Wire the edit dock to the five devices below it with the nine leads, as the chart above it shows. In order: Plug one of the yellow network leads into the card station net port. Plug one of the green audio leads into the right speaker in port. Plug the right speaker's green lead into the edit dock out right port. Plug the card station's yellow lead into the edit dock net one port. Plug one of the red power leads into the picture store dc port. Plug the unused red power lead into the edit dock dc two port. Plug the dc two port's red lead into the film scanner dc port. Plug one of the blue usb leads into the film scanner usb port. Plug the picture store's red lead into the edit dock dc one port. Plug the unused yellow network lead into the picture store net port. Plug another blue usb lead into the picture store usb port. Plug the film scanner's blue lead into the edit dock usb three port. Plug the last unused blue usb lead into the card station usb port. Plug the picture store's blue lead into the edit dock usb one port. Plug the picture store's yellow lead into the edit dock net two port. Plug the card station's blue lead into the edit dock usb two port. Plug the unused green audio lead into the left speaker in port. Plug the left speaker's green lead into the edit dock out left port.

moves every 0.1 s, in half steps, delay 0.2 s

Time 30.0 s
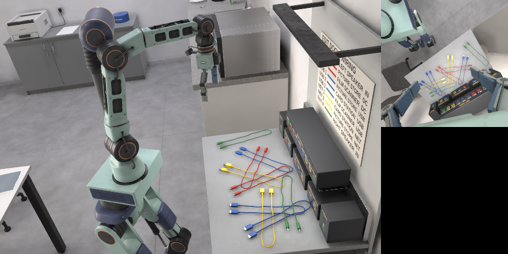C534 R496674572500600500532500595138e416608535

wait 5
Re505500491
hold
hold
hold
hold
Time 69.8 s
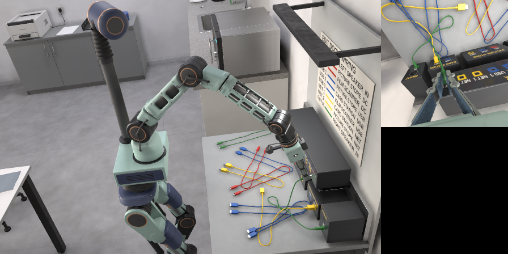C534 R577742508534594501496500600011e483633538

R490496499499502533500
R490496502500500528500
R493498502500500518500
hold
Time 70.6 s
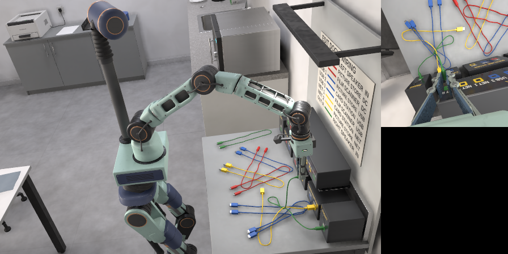C534 R574740508506600500498500600011e493644541

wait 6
R517502498
R532504496
R529508496
R517508498
R512504502
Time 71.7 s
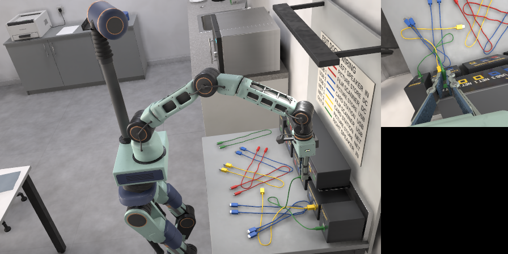C534 R577741508505600500498500600011e495648540

R514500502
R517498501
R520498498
R514498499
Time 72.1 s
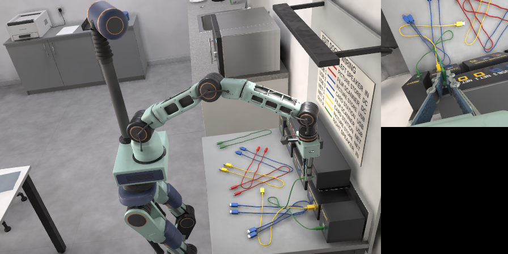C534 R580742508504600500498500600012e498653539

hold
hold
R516498500
R521498499
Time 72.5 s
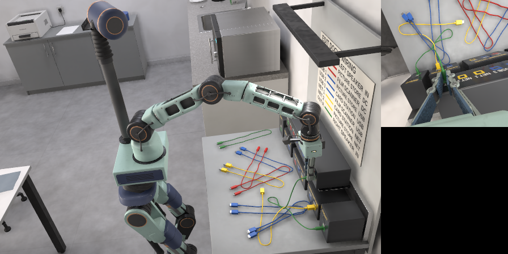C534 R582742508504600500498500600011e499654539

R526498501
R528498500
R521498499
hold
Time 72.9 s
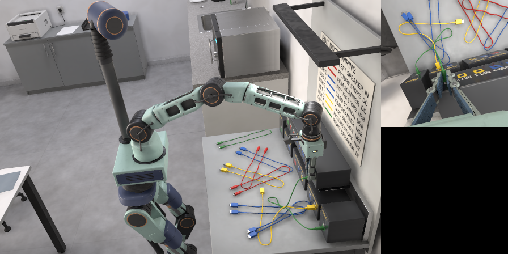C534 R583742508504600500498500600011e500657539

R513498500
R504498498
R500498500
R497498500
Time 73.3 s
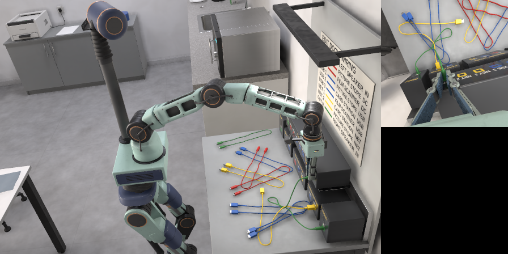C534 R583742508503600500498500600011e500657539

hold
hold
R500500500500500500510
R500500500500500500507
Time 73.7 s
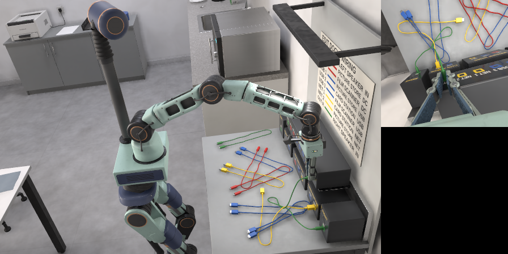C534 R583742508506600500498500600011e499654539

R494500501
R490502499500500500478
R492500501
hold
